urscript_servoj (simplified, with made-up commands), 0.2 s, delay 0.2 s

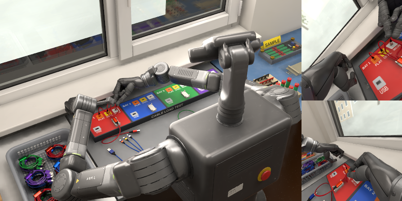R joints 66 17 -69 52 130 -41 -22, 607 44 92, -29 76 -59, 86 48 20, 0, tips 15 37 126, 17 51 125, 6 44 68, -10 41 60, -22 41 55. L joints 47 31 -41 90 23 -65 28, 624 202 66, 18 6 -98, -98 15 -16, 5, tips 18 -32 106, 18 -62 108, 6 -44 74, -10 -40 66, -21 -39 60. Torso joints 244. Base. Camera -482 551 1160, 64 -39 -67, -52 -85 0
right: servoj([1.1461, 0.3005, -1.2117, 0.9064, 2.2703, -0.7092, -0.3894])
right: rq_move(255)
right: set_thumb([0.015, 0.037, 0.126])
right: set_index([0.017, 0.051, 0.125])
right: set_middle([0.006, 0.044, 0.068])
right: set_ring([-0.010, 0.041, 0.060])
right: set_little([-0.022, 0.041, 0.055])
left: servoj([0.8273, 0.5417, -0.7241, 1.5725, 0.4070, -1.1423, 0.4947])
left: rq_move(241)
left: set_thumb([0.018, -0.032, 0.106])
left: set_index([0.018, -0.062, 0.108])
left: set_middle([0.006, -0.044, 0.074])
left: set_ring([-0.010, -0.040, 0.066])
left: set_little([-0.021, -0.039, 0.060])
set_torso([0.244])
set_base([0.000, 0.000, 0.0000])

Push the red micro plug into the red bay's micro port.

right: servoj([1.1480, 0.2891, -1.2080, 0.8867, 2.2713, -0.7160, -0.3969])
right: rq_move(254)
right: set_thumb([0.016, 0.049, 0.123])
right: set_index([0.018, 0.045, 0.124])
right: set_middle([0.006, 0.044, 0.067])
right: set_ring([-0.011, 0.041, 0.060])
right: set_little([-0.021, 0.041, 0.055])
left: set_index([0.018, -0.061, 0.108])
left: set_little([-0.021, -0.039, 0.059])
